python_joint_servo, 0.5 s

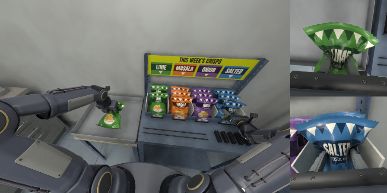R joints 47 39 -9 89 111 53 -149, 553 -570 962, 97 -1 -24, -1 -100 0, 59. L joints 2 7 1 116 -28 45 13, 423 266 1018, 26 0 -97, 0 -100 0, 32. Torso joints 527. Base. Camera 53 7 1544, 71 7 -70, 10 -99 0
right.servo_j([0.816, 0.687, -0.161, 1.560, 1.933, 0.932, -2.596])
right.gripper.move(0.059)
left.servo_j([0.037, 0.117, 0.013, 2.016, -0.482, 0.778, 0.235])
left.gripper.move(0.032)
torso.move(0.527)
base.move(0.000, 0.000, 0.000)

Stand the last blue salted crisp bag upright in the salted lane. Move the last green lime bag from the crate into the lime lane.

right.servo_j([0.819, 0.683, -0.163, 1.566, 1.932, 0.936, -2.597])
right.gripper.move(0.108)
left.servo_j([0.037, 0.117, 0.013, 2.016, -0.482, 0.779, 0.235])
left.gripper.move(0.029)
